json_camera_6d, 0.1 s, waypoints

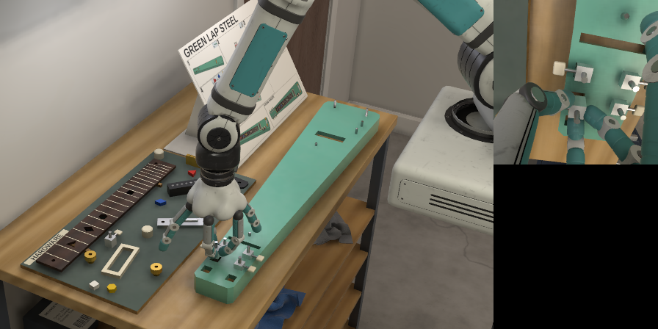R -57 149 1444, -4 84 53, 35 51 -78, 15, tips 0 -15 146, 92 -30 144, 9 13 146, -9 12 147, -90 -30 145. Base. Camera 976, 4 -84 -54
{"arm": {"position": [-0.057, 0.149, 1.444], "rotation": [0.936, -0.154, 0.315, 0.349, 0.513, -0.785], "gripper": 0.015, "thumb": [0.000, -0.015, 0.146], "index": [0.092, -0.030, 0.144], "middle": [0.009, 0.013, 0.146], "ring": [-0.009, 0.012, 0.147], "little": [-0.090, -0.030, 0.145]}, "base": [0.000, 0.000, 0.000]}

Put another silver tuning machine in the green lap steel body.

{"arm": {"position": [-0.057, 0.151, 1.445], "rotation": [0.940, -0.149, 0.306, 0.338, 0.518, -0.786], "gripper": 0.001, "thumb": [0.000, -0.008, 0.142], "index": [0.092, -0.030, 0.144], "middle": [0.005, 0.008, 0.144], "ring": [-0.004, 0.007, 0.143], "little": [-0.090, -0.030, 0.145]}, "base": [-0.001, 0.000, 0.000]}
